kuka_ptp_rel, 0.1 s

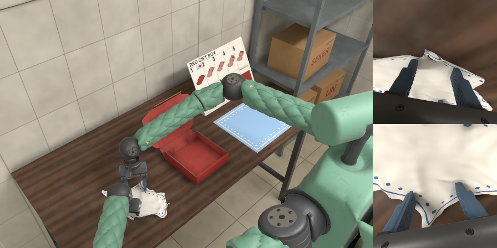R joints 91 -3 -107 75 -67 68 -76, 711 315 15, -25 16 -96, 53 85 0, 63. L joints 70 77 -84 121 81 -64 -8, 640 403 16, 18 -23 -96, 78 62 0, 52. Torso joints 611. Base. Camera -81 777 1214, 53 -51 -68, -70 -72 0

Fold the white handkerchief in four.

R: PTP_REL {A1 -0.22, A2 -0.09, A3 -0.06, A4 -0.30, A5 -0.05, A6 0.00, A7 -0.18}
R: GRIP(62.6)
L: PTP_REL {A1 -0.23, A2 -0.07, A3 -0.07, A4 -0.26, A5 0.00, A6 0.23, A7 -0.20}
L: GRIP(55.5)
